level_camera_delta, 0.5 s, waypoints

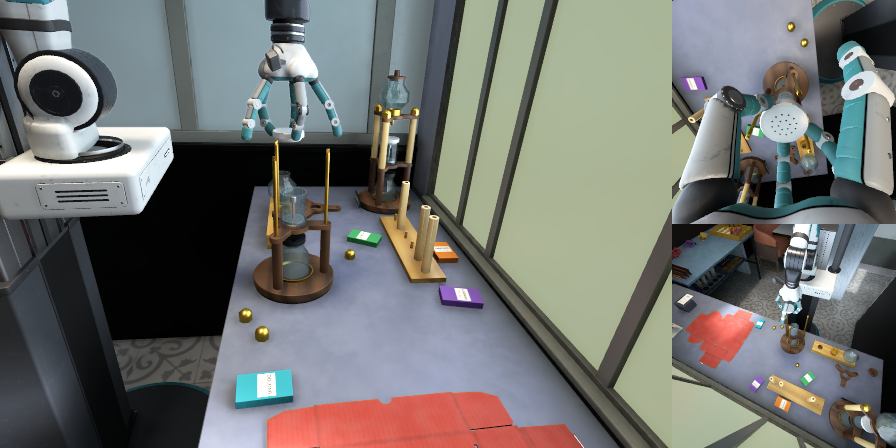R -83 161 737, 1 100 -8, -48 8 87, 55, tips 0 -34 146, 89 -29 145, 21 29 146, -22 29 146, -89 -29 145. Base. Camera 531, 2 43 90, 100 -4 0

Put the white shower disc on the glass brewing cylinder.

R500572547501489501485t500510497i500500500m494492497r505493497l500500500 B500500500
